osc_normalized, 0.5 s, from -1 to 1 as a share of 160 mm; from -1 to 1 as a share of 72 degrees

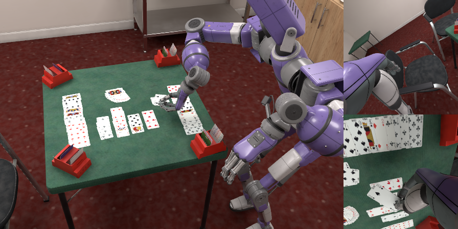R 502 -210 129, 76 -55 -35, -7 46 -88, 0, tips 15 42 124, 21 52 125, 4 54 125, -13 48 122. L 439 389 362, 0 0 -100, -98 -21 0, 96, tips 15 12 123, 21 -106 124, 4 -106 125, -13 -107 122. Camera 835 935 1131, -23 -70 -67, -96 28 3

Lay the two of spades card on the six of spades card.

[-0.130, -0.738, -0.327, 0.047, -0.070, -0.100, 1.00, 0.000, 0.000, 0.000, 0.000, 0.000, 0.000, 0.000, 0.000, 0.000, 0.000, 0.000, 0.000, 0.000, 0.000, 0.000, 0.000, 0.000, 0.000, -1.00, 0.000, 0.000, 0.000, 0.000, 0.000, 0.000, 0.000, 0.000, 0.000, 0.000, 0.000, 0.000]
